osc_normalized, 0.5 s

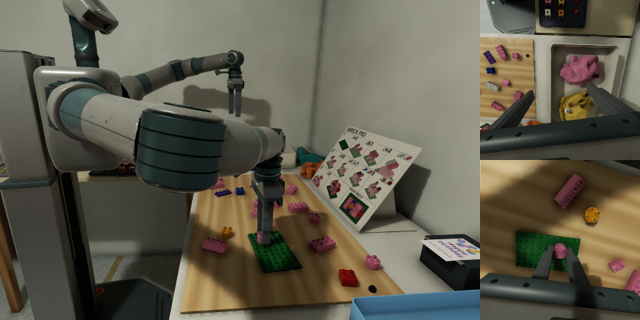R 512 -355 36, 0 1 -100, 8 100 0, 30. L 608 355 290, 0 0 -100, 0 100 0, 128. Base. Camera 279 -931 429, 26 92 -28, 96 -27 2

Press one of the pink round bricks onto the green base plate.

[0.020, 0.002, 0.011, 0.000, 0.000, 0.000, 0.72, -0.001, 0.002, 0.000, 0.000, 0.000, 0.000, -1.00, 0.000, 0.000, 0.000]
